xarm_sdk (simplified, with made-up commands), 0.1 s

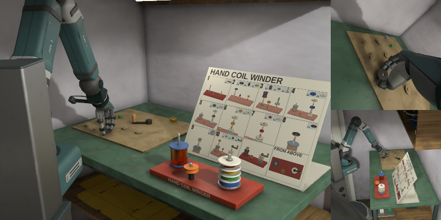R 528 -54 24, 2 0 -100, 99 -15 2, 36, tips 15 21 124, 24 71 126, 6 71 125. Base. Camera -767 -462 495, 95 13 -29, 13 -99 -4
arm.set_servo_cartesian([528.0, -53.9, 23.9, 179.1, 0.1, 81.7])
arm.set_gripper_position(315)
arm.move_thumb(15.4, 20.5, 124.4)
arm.move_index(23.6, 71.4, 125.7)
arm.move_middle(6.4, 70.9, 125.2)
base.move(0.0, 0.0, 0.0)

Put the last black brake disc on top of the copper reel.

arm.set_servo_cartesian([527.9, -54.0, 23.8, 179.1, 0.1, 81.6])
arm.set_gripper_position(282)
arm.move_thumb(15.4, 22.5, 124.4)
arm.move_index(23.6, 69.4, 125.7)
arm.move_middle(6.4, 69.9, 125.2)
